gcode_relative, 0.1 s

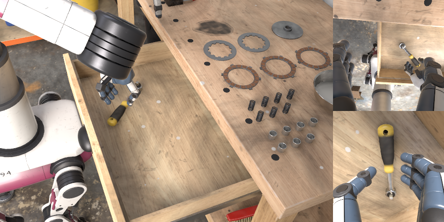R 378 -170 57, 1 0 -100, -71 71 0, 44, tips 0 -31 145, 23 29 147, 0 30 147, -23 30 147. L 531 -12 274, 0 0 -100, 0 -100 0, 126, tips 0 76 145, 23 -74 147, 0 -74 147, -23 -74 147. Camera 199 -941 844, 27 63 -73, 93 -37 3

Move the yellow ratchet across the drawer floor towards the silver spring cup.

T1 G91 G1 X-0.3 Y0.0 Z10.9 A0.0 B0.0 C0.0 S44.1
